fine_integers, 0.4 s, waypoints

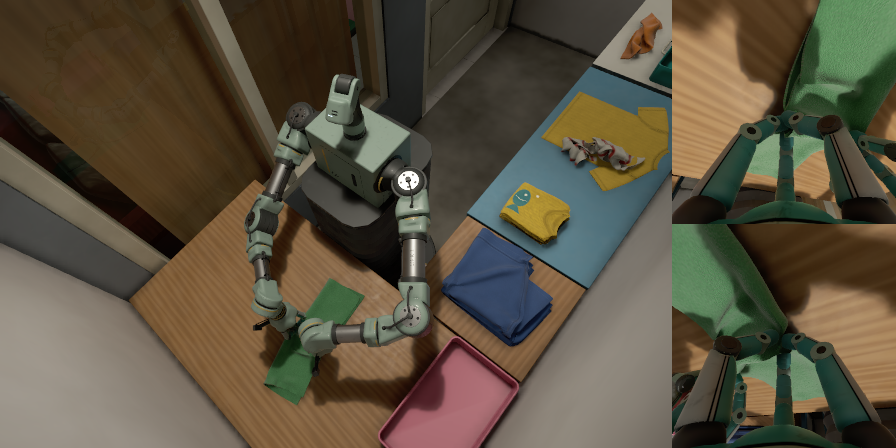R 547 115 840, -1 12 -99, -81 -58 -6, 8, tips 0 -15 146, 3 2 146, -15 8 145. L 531 234 840, 1 -12 -99, 92 -39 6, 6, tips 0 4 143, -5 -4 145, -21 -8 142. Base. Camera 542 605 2204, -24 -41 -88, -67 73 -16
54728,11520,83968,-27007,13895,1038,783,0,-1538,14554,284,238,14631,-1460,803,14514,53056,23374,84000,25353,16711,-834,606,0,435,14336,-523,-352,14462,-2091,-813,14203,0,0,0

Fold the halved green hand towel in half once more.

54652,11587,85414,-27009,13901,1052,2416,0,983,13034,-2804,-1606,11548,1501,-890,12228,53144,23407,85393,25354,16713,-844,2077,0,-1571,12936,-3001,1760,11621,406,189,12903,-8,1,1
